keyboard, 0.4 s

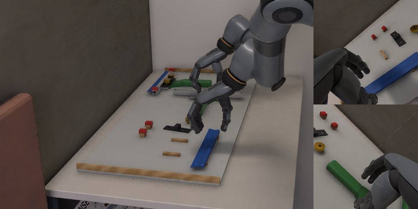R 142 578 1637, 0 100 -1, -99 0 10, 44, tips 17 16 124, 26 76 125, 6 77 125, -15 77 121. L 120 554 1270, 1 100 0, 96 -1 -28, 46, tips 17 -16 124, 26 -78 125, 6 -78 124, -15 -79 121. Camera 650, -2 36 93, 100 5 0

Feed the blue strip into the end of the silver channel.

R> a1 f9 s7 e7 x1 thumb 0 -2 0 index 0 3 0 middle 0 2 0
